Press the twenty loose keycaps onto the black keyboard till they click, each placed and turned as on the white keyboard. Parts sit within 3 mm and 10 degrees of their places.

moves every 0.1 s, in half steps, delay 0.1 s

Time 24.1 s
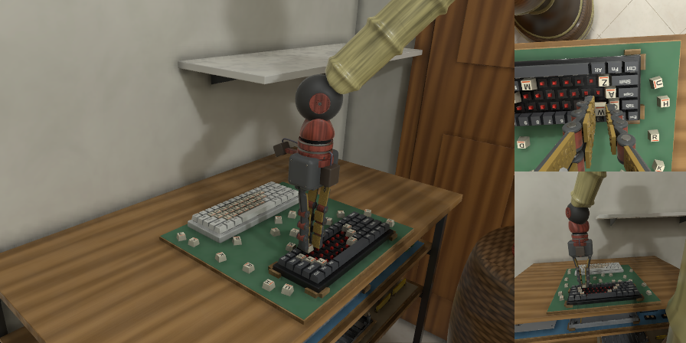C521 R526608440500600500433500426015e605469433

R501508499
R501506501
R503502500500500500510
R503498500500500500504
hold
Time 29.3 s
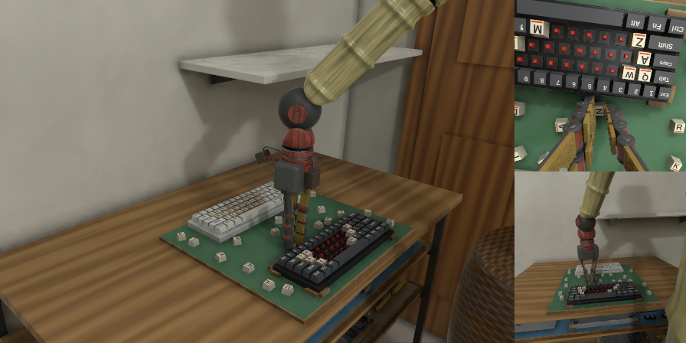C521 R519616455500600500447500415014e596475439

R503480500500506500500
R504460499500514500500
R510446499500538500500
R517448497499562499500
R520466497499580499500
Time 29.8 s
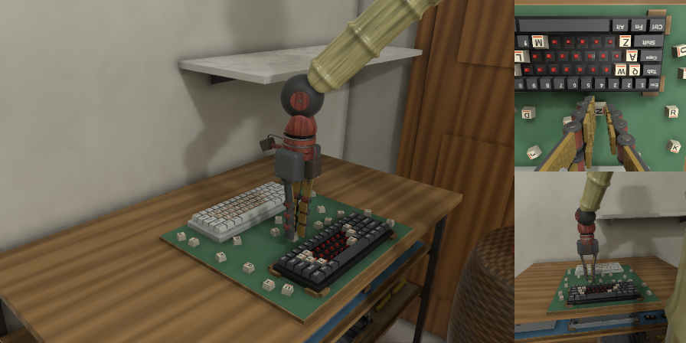C521 R521608454500600500432500427014e599473439

R518484496500586500500
R520496497500590500500
R520496497500590500500
R521498496499590499500
R521498496499590499500
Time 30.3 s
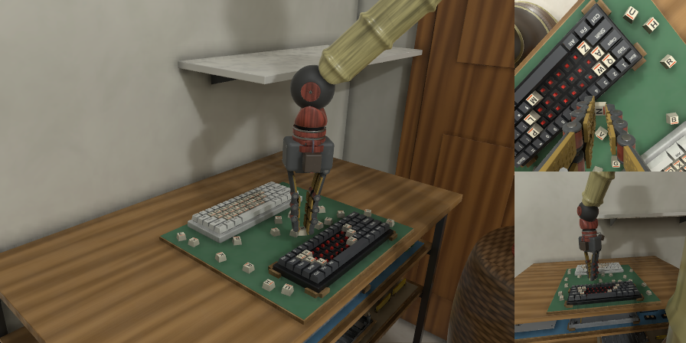C521 R525606454499600500400499495014e605470438

R521498496501590499500
R520496497501590499500
R521496496500590500500
R521496496500590500500
R521496496500590500500
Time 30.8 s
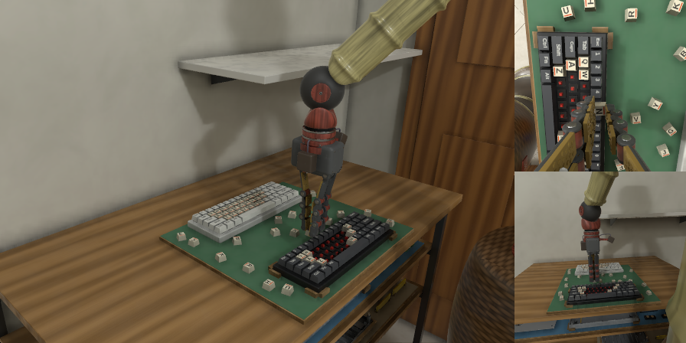C521 R530606453500600500427500568014e608468437

R520496497500590500500
R521498496499590499500
R520498497499590499500
R520496497500590500500
R521496496500590500500
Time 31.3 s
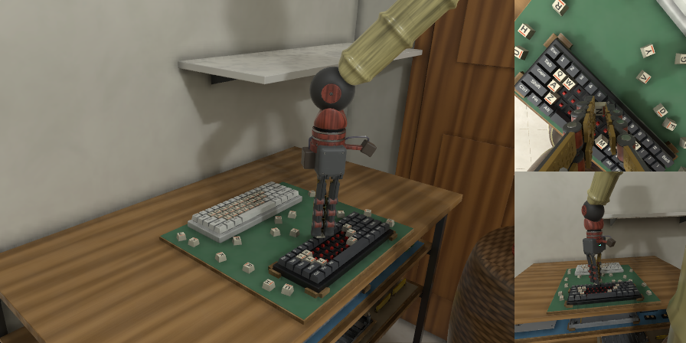C521 R534606452500600500498500600014e611467437

R521496496500590500500
R520496497500590500500
R520496497500592500500
R521498496500592500500
R521498496500590500500
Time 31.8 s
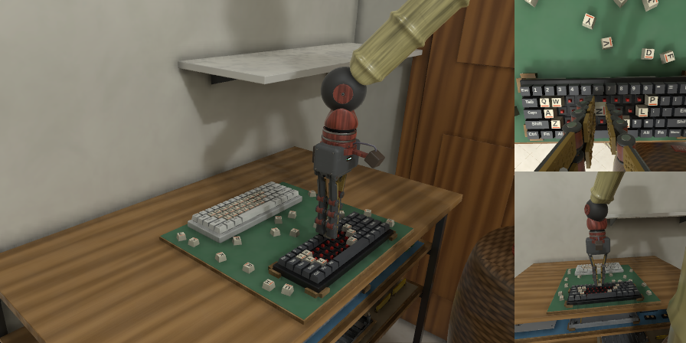C521 R539606451500600500571500571014e615466436

R521496496500590500500
R523496498499590499500
R521496496499590499500
R520498497500590500500
R520498497501590499500
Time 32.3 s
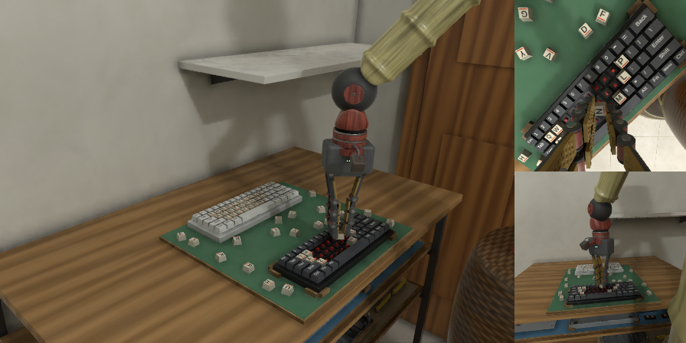C521 R544606451500600500600500499014e619465435

R521498496500588500500
R518498496500584500500
R516504499500564500500
R510510499500540500500
R507508499500518500500
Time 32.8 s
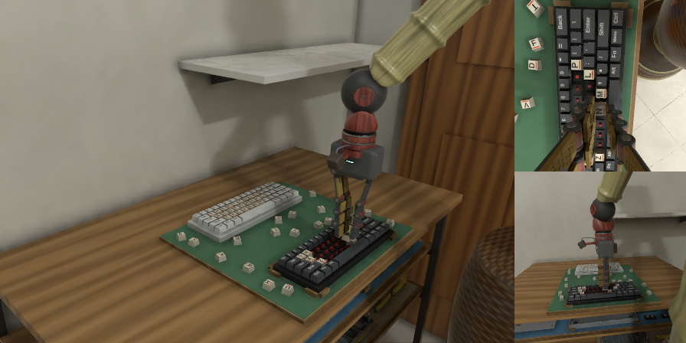C521 R548607450500600500577500436014e621464435

R504502499
hold
hold
R500500500500498500500
R500504500500496500500
R500508500
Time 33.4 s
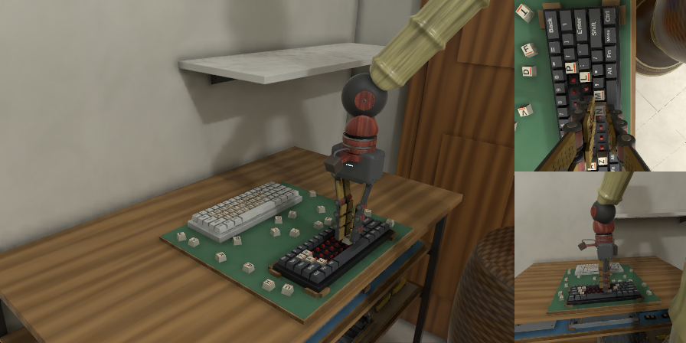C521 R548608450500600500574500433014e621465435

R501508501
R503506500
R503502500500500500510
R504498499500500500504
hold
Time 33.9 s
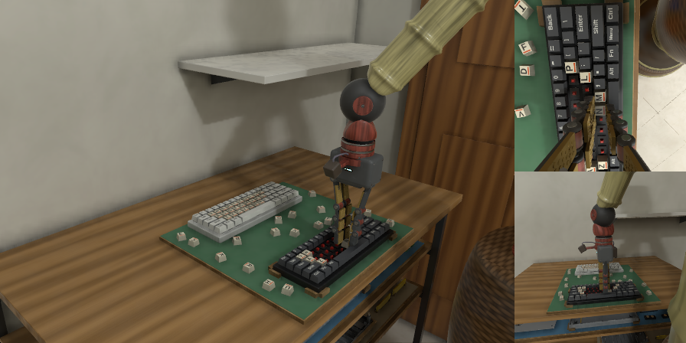C521 R548610450500600500575500434014e619465435

hold
hold
hold
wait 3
R503496500501500501489
R503492500501500501482
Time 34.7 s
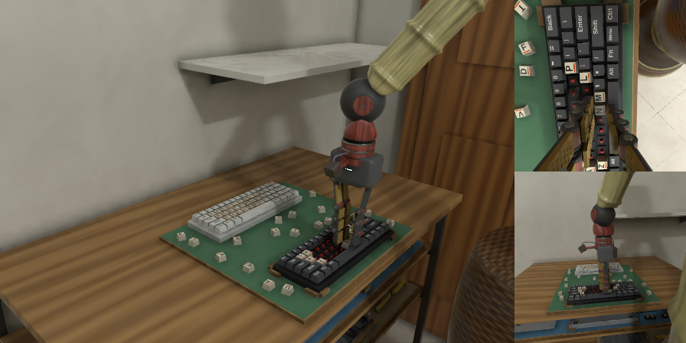C521 R548610450500600500575500434018e619465435

hold
hold
hold
hold
hold
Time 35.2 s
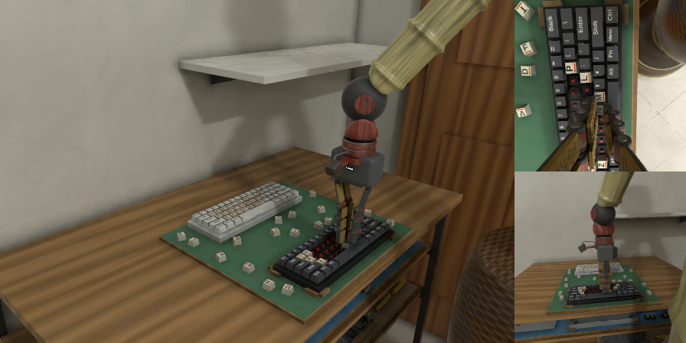C521 R548610450500600501575501434004e620465435

R503498500
R503504500
R503510500
R501516499
R501522499
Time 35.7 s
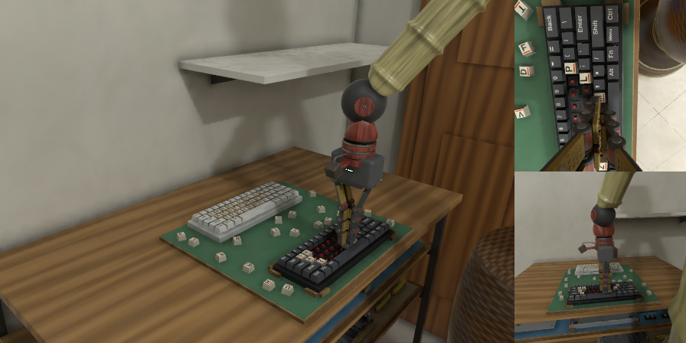C521 R548611450500600500575501434000e619466435

R501522499
R501522499
hold
hold
R500498506497500500516
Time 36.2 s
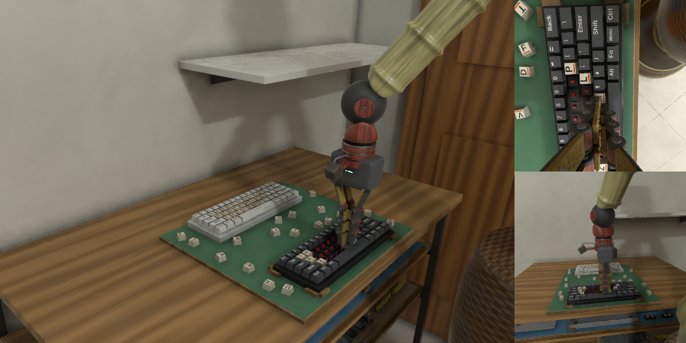C521 R548611450500600501575501434000e617466435

R496480515
R485474545499504501500
R478478575500508503500
R469488594500510503500
R466496600500510500500
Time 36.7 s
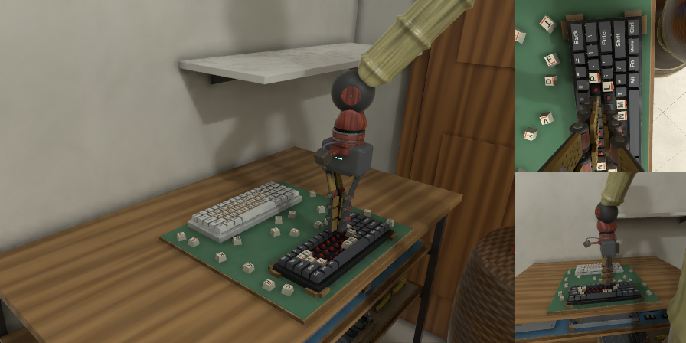C521 R544608461500600500573500431007e617466438

R469502591500508500500
R473508576503506500500
R485518545503504500500
R495526518
R503520503
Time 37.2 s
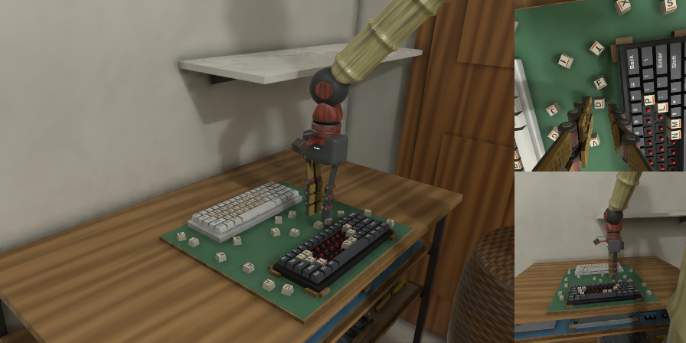C521 R537611479501600499568499427022e608470448

hold
hold
R501502499501498501500
R501510499
R503512500500498500500
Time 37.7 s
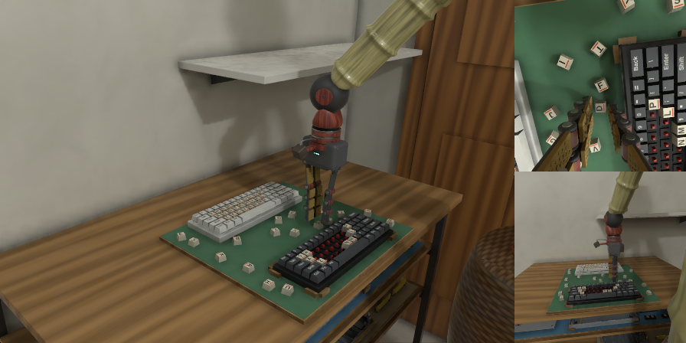C521 R537614480500600500569500428022e606471448

R503508500
R503504500
hold
hold
R503496500501500501489
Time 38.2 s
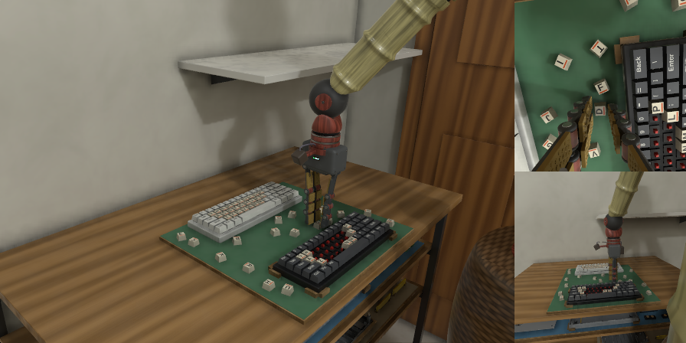C521 R537616480500600500570500428022e605472449

hold
hold
hold
hold
hold
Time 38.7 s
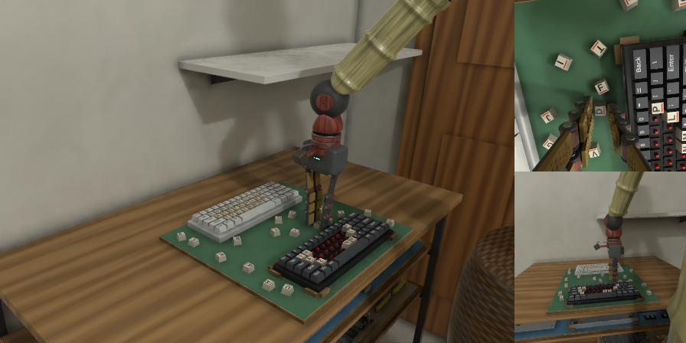C521 R537616480500600501570501428018e605472449

hold
hold
R501498499499500501496
hold
hold
hold
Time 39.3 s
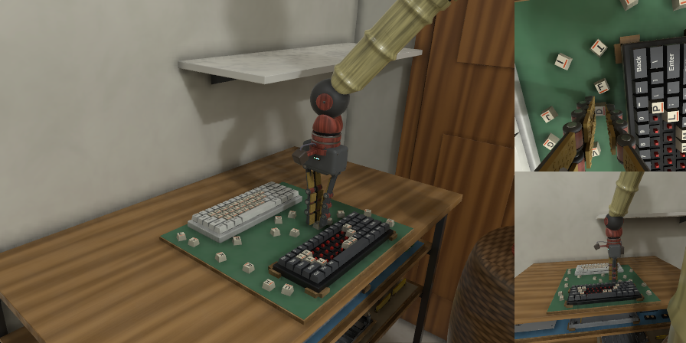C521 R537616480499600500570501428014e605472449

R503480500
R503462494
R499446473500498500500
R497446442
R492462405500496500500
R491484378499494499500
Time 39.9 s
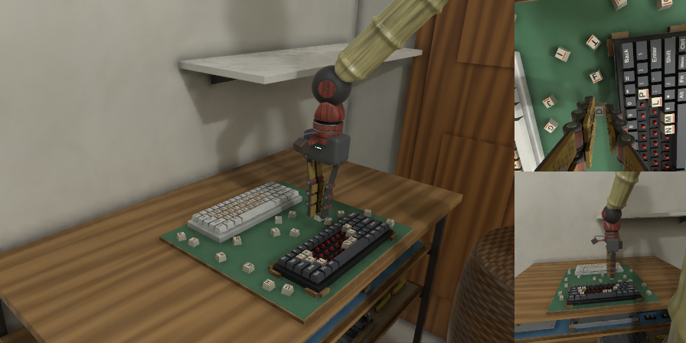C521 R537607474499600500570501429014e610468444

R491498367499494499500
R489500374497494500500
R493506404
R498510441497498500500
R500508475
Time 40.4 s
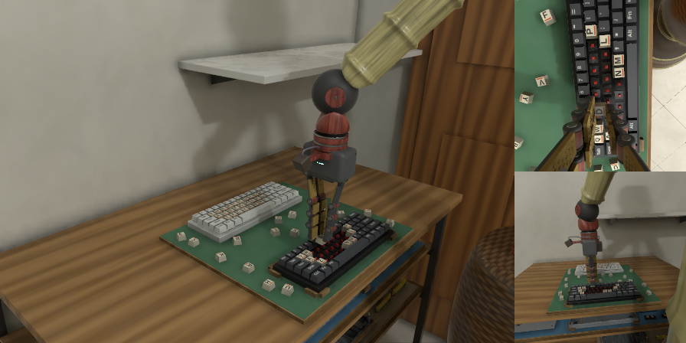C521 R533606444500600501573501432014e611467434

hold
R501498499499500501500
hold
R503498500
R503500500500498500500
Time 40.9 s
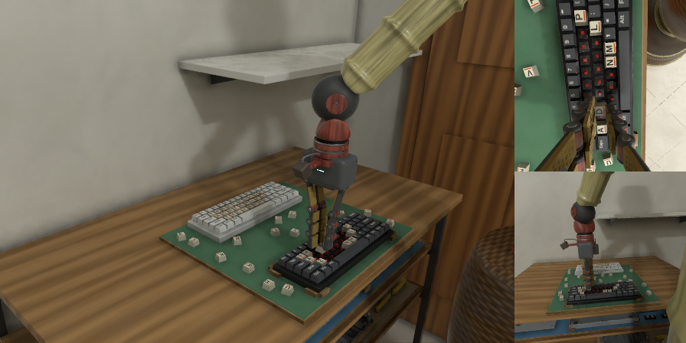C521 R533608441500600500574500432014e610467433

R503506500500496500500
R503508500
R503508500
R503504500
R503502500500500500510
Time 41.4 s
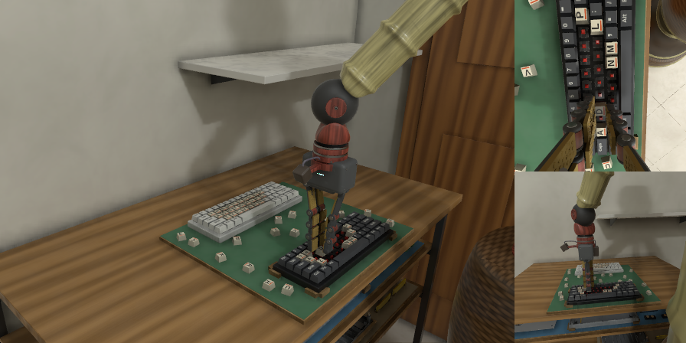C521 R533610441500600500575500434014e609468433

R503500500500500500504
hold
hold
hold
hold
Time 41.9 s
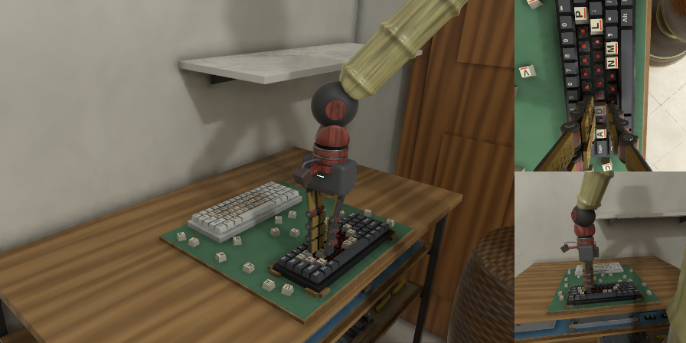C521 R533610441500600500575500434018e609468433

hold
hold
R501494499501500501490
R501492499501500501482
hold
R503494500
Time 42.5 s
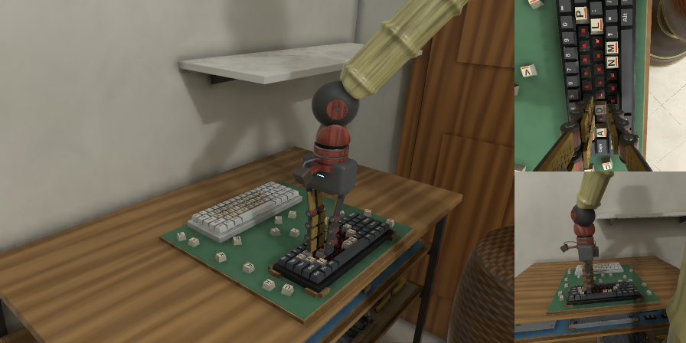C521 R533610441499600501575501434018e609468433

hold
hold
hold
R503498500
R503504500
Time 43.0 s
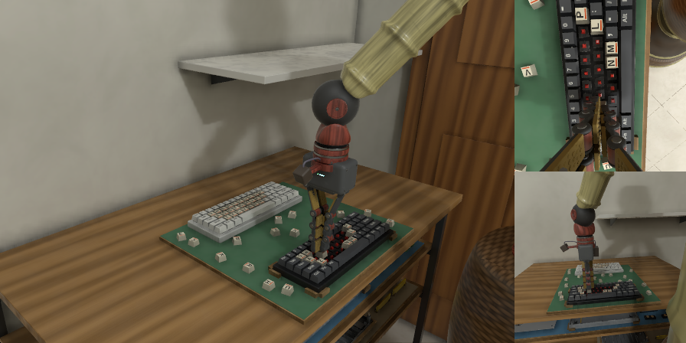C521 R533610441499600501575501434000e609468433

R503510500
R503516500
R503520500
R501522499
R501520499
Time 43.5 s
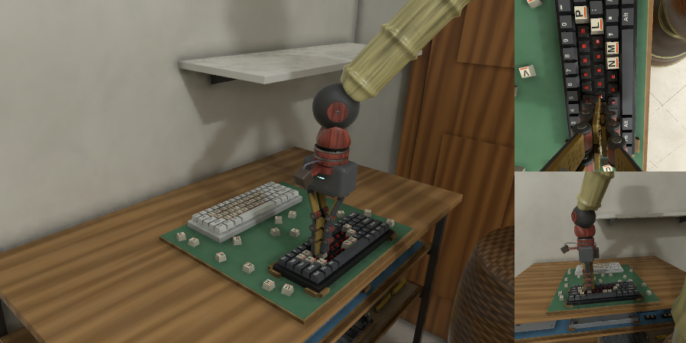C521 R533611441499600501575501434000e608469433

hold
hold
R497498497500500500516
R485478496
R451472489499500501500
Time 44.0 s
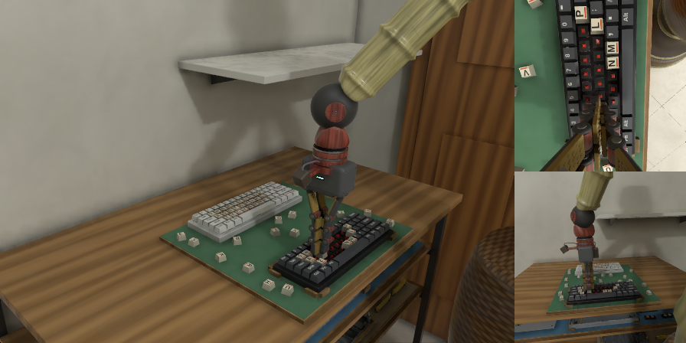C521 R532611441500600501575500434000e607469433

R421476485499498501500
R398488481
R389496480
R390502481499498501500
R403508483
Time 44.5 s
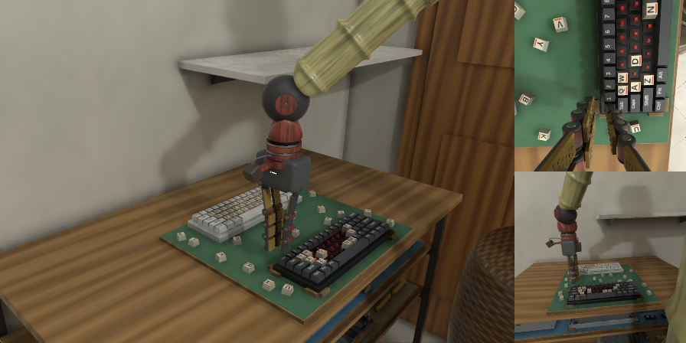C521 R509608437501600500575500434020e595474432

R435518488500498503500
R469524494
R493516498
hold
hold
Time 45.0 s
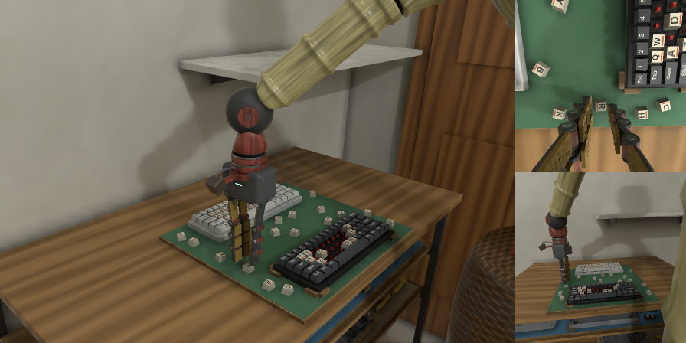C521 R496612435500600500576500435022e582482431

R504504499500498500500
R504512499500496500500
R503516500
R503510500
R503504500
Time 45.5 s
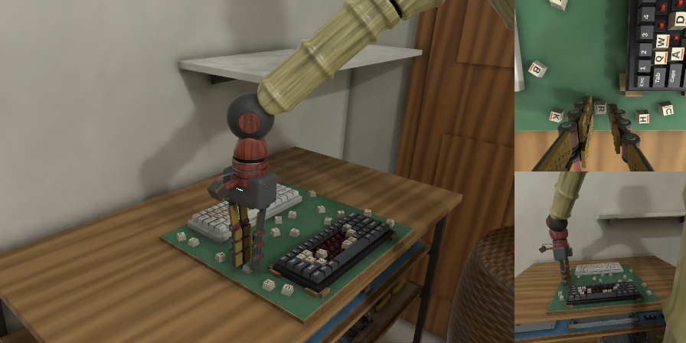C521 R497615435500600500577500437022e582483431

R503500500
hold
R503496500500500500489
hold
hold
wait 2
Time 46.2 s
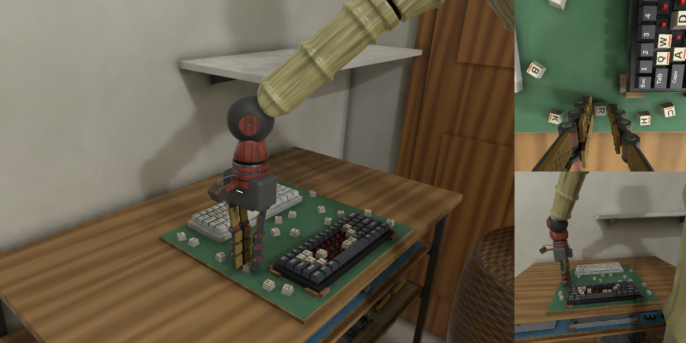C521 R497616435500600500577500437022e581483431

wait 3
R503496500500500500496
hold
hold
R506480500501490501500
R511462503501478501500
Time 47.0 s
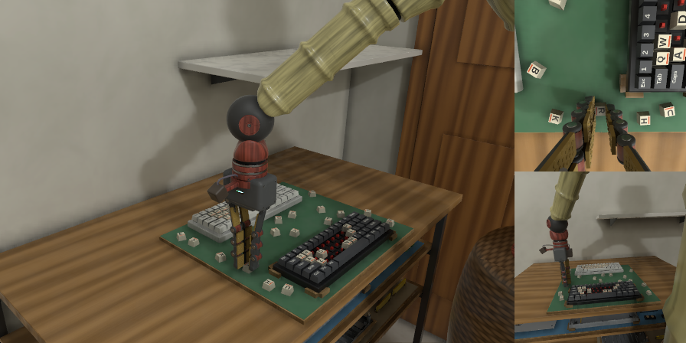C521 R497616435500600500578500437014e581483431

R521446505499454501500
R531448509499434499500
R535464510500422500500
R535484510500418500500
R535496510501418499500
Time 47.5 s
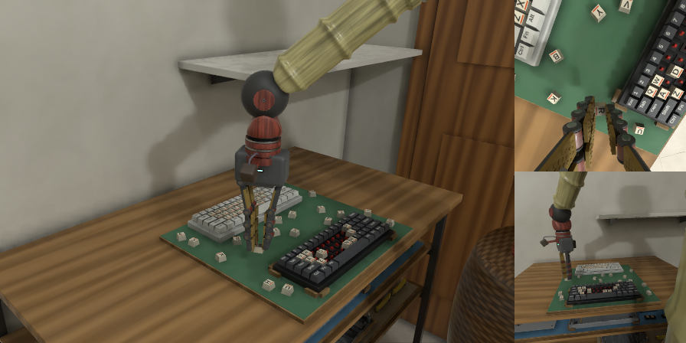C521 R503606437499600500598501483014e589477432

R534496512501418499500
R537498512500418500500
R537496512500416500500
R535496510500416500500
R535496510500416500500
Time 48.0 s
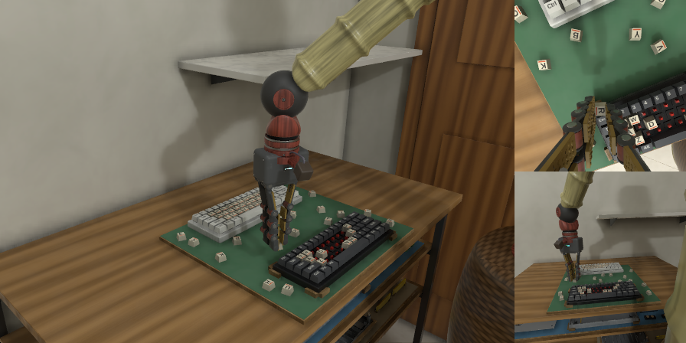C521 R511606440499600500585500553014e595474433

R535498510500418500500
R535496510500418500500
R535496510501418501500
R537496512500418500500
R537496512501418499500
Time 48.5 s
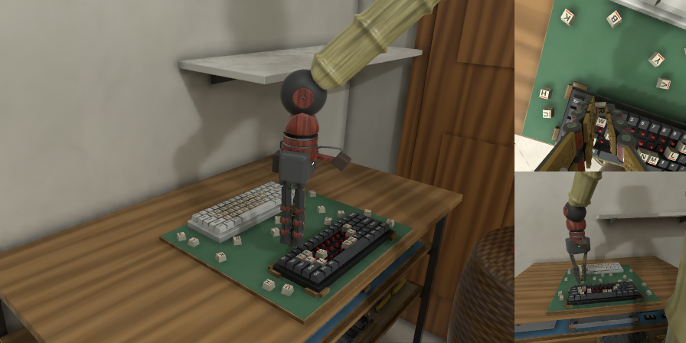C521 R520606442499600500527500596014e601471434

R535496510501416499500
R535498510500416500500
R535498510500418500500
R534498512500420500500
R532498510500424500500
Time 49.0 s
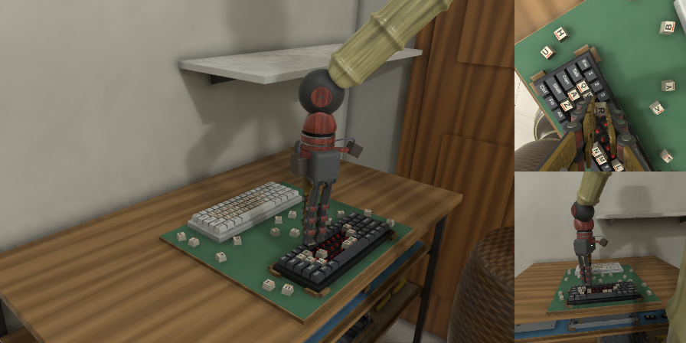C521 R529606445500600500456500590014e607469435

R525504506500442500500
R517508503501464501500
R507506502501482501500
hold
hold
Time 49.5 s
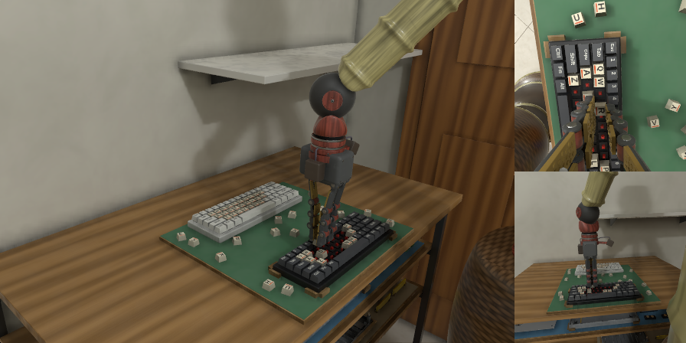C521 R533608447499600500426499567014e610468435

hold
R503500500500500500500
R500504500500498500500
R500508500
R501508499
R503504500
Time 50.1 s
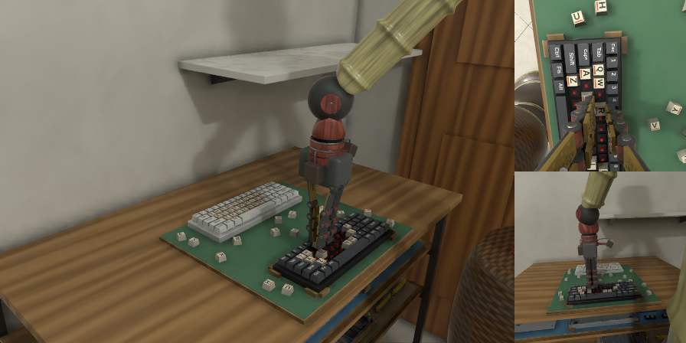C521 R532609447500600500425500567014e609468435

R503502500500500500510
R503500500500500500504
hold
hold
hold
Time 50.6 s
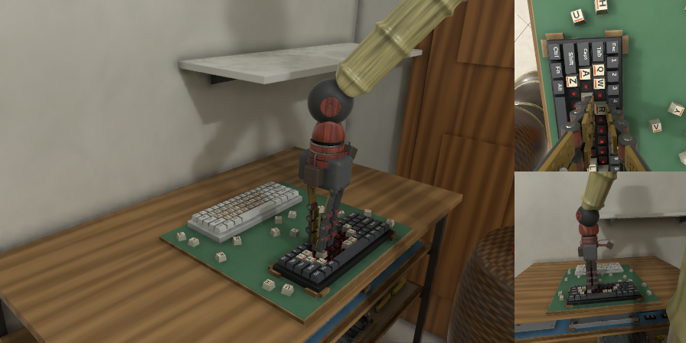C521 R532610447500600500425500567018e608469435

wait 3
R503494500500500500489
R503492500500500500482
hold
R503494500
hold
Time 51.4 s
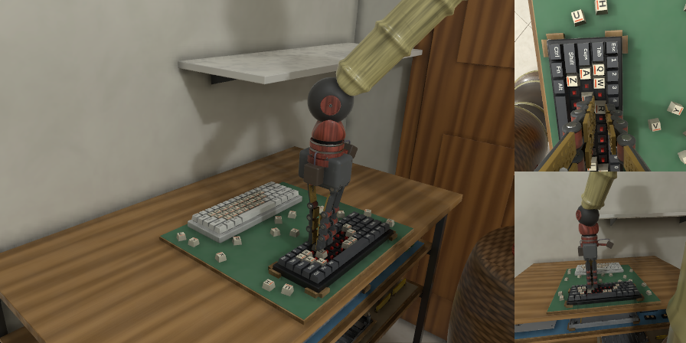C521 R532610447500600500425500567011e608469435

hold
hold
R501498499
R501502499
R503510500
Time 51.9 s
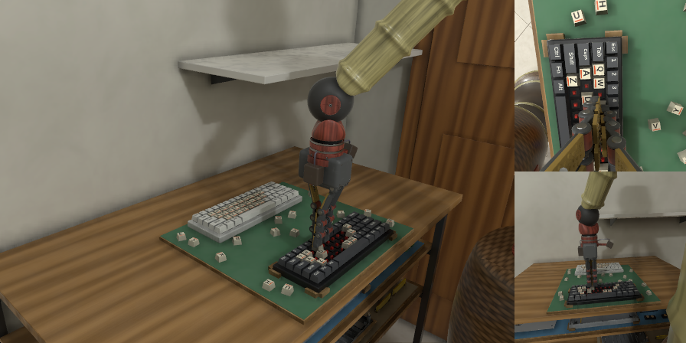C521 R532610447500600500425500567000e608469435

R503518500
R503520500
R503520500
hold
hold
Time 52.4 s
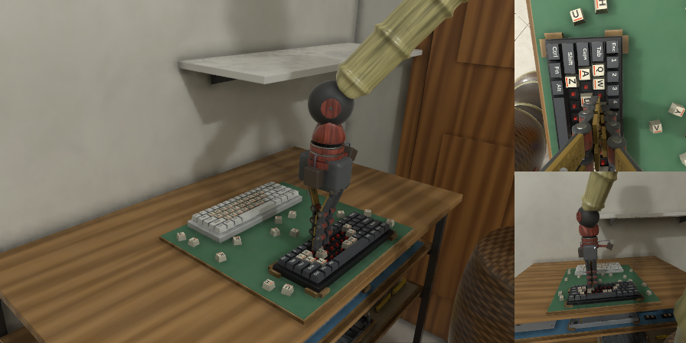C521 R532611447500600500425500567000e607469435

R501498504500498500516
R497478514
R484472544500492503500
R475478572500486503500
R469494591500482500500
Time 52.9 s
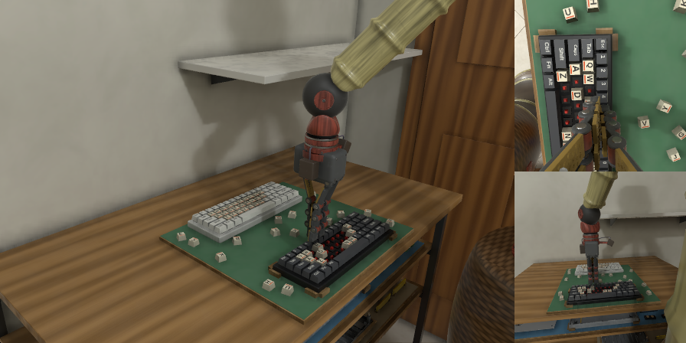C521 R530608452500600500423500564001e607469437

R465506593500482500500
R473520570501486501500
R485526542501492501500
R496518515
hold
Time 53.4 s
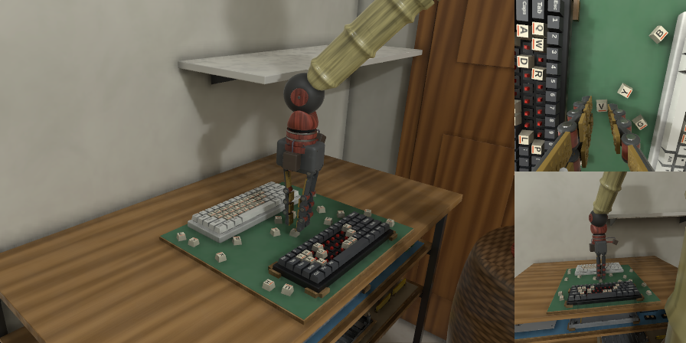C521 R523612470500600499416501554022e599474445

R503496500
hold
hold
hold
R501504499501498501500
R501510499501496501500
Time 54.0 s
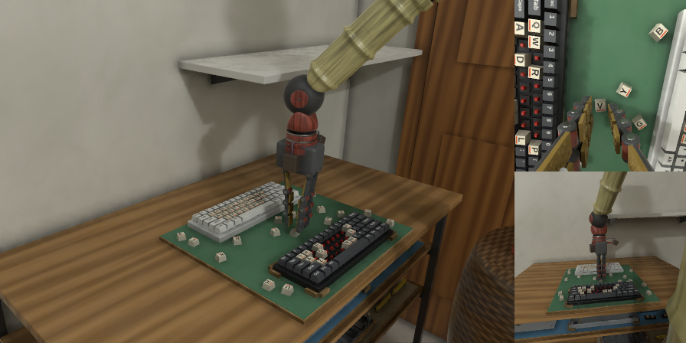C521 R523613470500600500416500554022e598474446

R501512499
R503508500500498500500
R503504500
hold
R501498499
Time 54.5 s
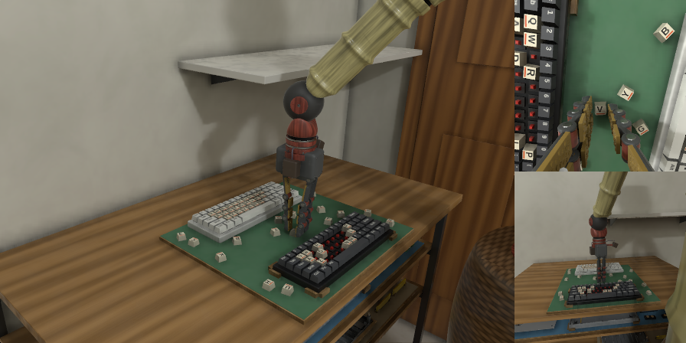C521 R523616470500600500415500552022e597475446

R501498499500500500489
hold
hold
R503496500
hold
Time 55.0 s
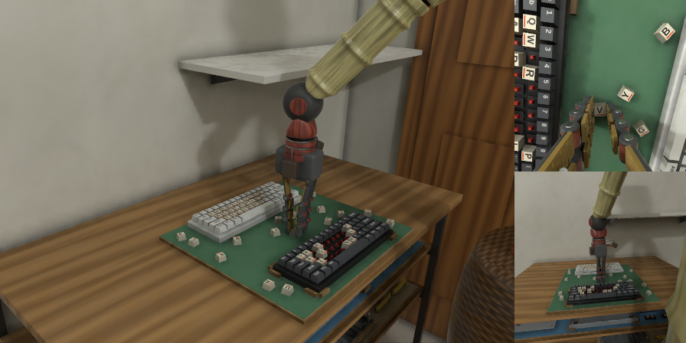C521 R523616470500600500415500552015e596476446

hold
hold
R503496500500500500496
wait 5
R506480494500512500500
R512460486500526500500
R520446472501550501500
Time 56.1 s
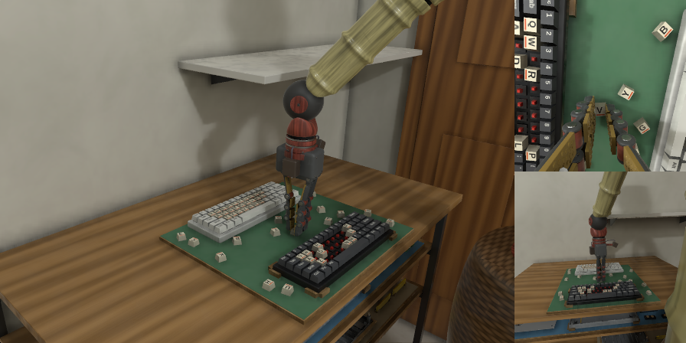C521 R523614470500600500418500557015e597475446

R530448459500570500500
R535466452499584499500
R536484451499588499500
R538498453499590499500
R536498451499590499500
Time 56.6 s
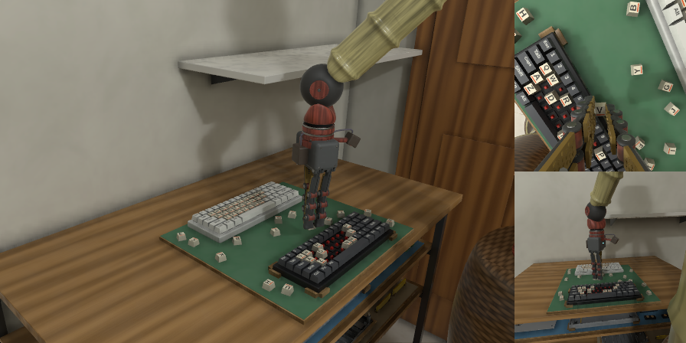C521 R530606459500600501470499595015e608469440

R536498451499590501500
R536496451499590501500
R536496454499588499500
R533498457499584499500
R526506466499564499500
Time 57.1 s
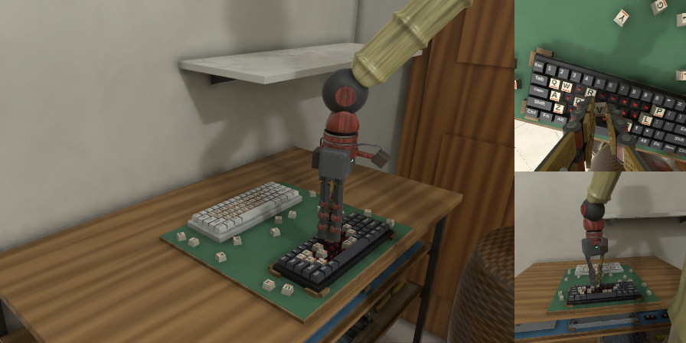C521 R539606447500600501546499589015e615466435

R519510479499540501500
R509508492499518501500
hold
hold
hold
